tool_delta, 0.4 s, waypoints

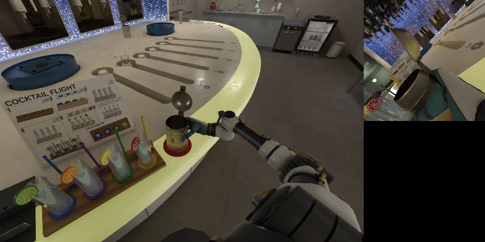R -18 496 488, -89 10 -45, -46 -1 89, 96, tips 15 -13 123, 21 102 125, 4 101 125, -13 100 121, -28 97 106. Base. Head -35 41. Camera 595, 0 67 74, 100 0 0

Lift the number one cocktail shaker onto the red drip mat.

R499499499500500500500t498487492i500519490m500516493r500518493l499518489 B500500500 E501500
